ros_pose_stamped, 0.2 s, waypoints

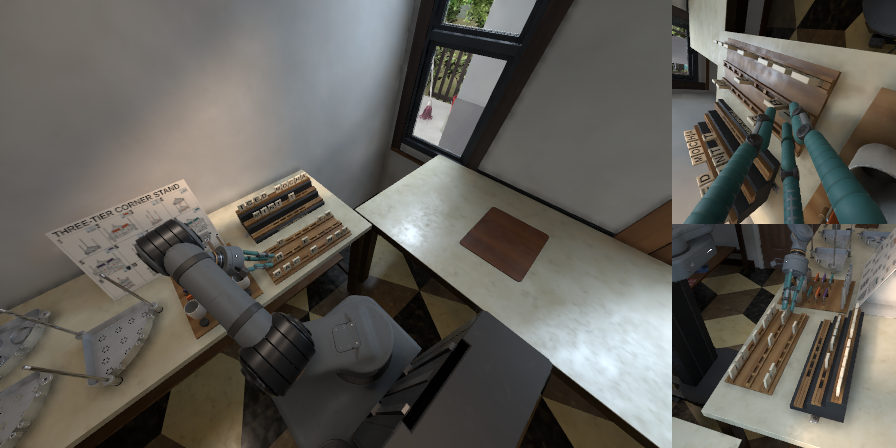R 527 16 58, -2 -72 -70, -85 37 -36, 27. Base. Camera -1 118 824, 49 -42 -76, -65 -76 0
pose: {position: {x: 0.5274, y: 0.0162, z: 0.0578}, orientation: {x: 0.448, y: -0.805, z: 0.335, w: 0.199}}
gripper: {position: 0.0265}
base: {forward: 0.0000, left: 0.0000, turn_left: 0.000}

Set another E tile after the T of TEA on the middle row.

pose: {position: {x: 0.5275, y: 0.0168, z: 0.0584}, orientation: {x: 0.449, y: -0.805, z: 0.332, w: 0.200}}
base: {forward: 0.0001, left: 0.0001, turn_left: 0.000}
